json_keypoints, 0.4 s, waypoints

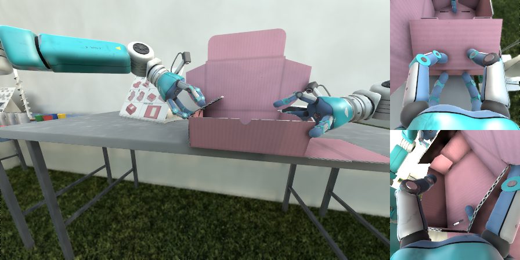R 523 -139 54, -1 96 -27, 2 -27 -96, 72, tips 0 -48 123, 96 0 108, 0 37 122, -97 0 108. L 539 80 84, -5 -77 -64, -74 -40 54, 50, tips 0 36 125, 26 0 122, 0 -28 123, -27 0 123. Base. Head 10 14. Camera 170 17 118, 95 17 -25, 18 -98 0
{"right": {"points": [524.4, -255.0, 86.7, 522.1, -127.1, 98.8, 524.4, -151.9, 10.0], "thumb": [0.0, -48.2, 123.3], "index": [96.4, 0.0, 107.8], "middle": [0.0, 37.5, 122.4], "ring": [-96.6, 0.0, 107.7]}, "left": {"points": [544.8, 172.2, 160.9, 512.6, 66.0, 103.2, 564.4, 94.3, 65.1], "thumb": [0.0, 35.8, 125.3], "index": [26.4, 0.0, 121.9], "middle": [0.0, -27.8, 122.7], "ring": [-27.3, 0.0, 123.1]}, "base": [0.0, 0.0, 0.000], "head": [0.179, 0.251]}

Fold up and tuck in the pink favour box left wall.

{"right": {"points": [524.7, -254.3, 79.2, 522.2, -124.0, 100.1, 524.3, -153.4, -5.8], "thumb": [0.0, -48.0, 123.3], "index": [93.2, 0.0, 110.7], "middle": [0.0, 55.5, 121.7], "ring": [-93.3, 0.0, 110.6]}, "left": {"points": [544.0, 138.7, 174.7, 515.6, 57.0, 85.8, 562.6, 91.5, 61.5], "thumb": [0.0, 28.8, 123.3], "index": [31.4, 0.0, 123.9], "middle": [0.0, -28.4, 123.2], "ring": [-28.1, 0.0, 123.1]}}
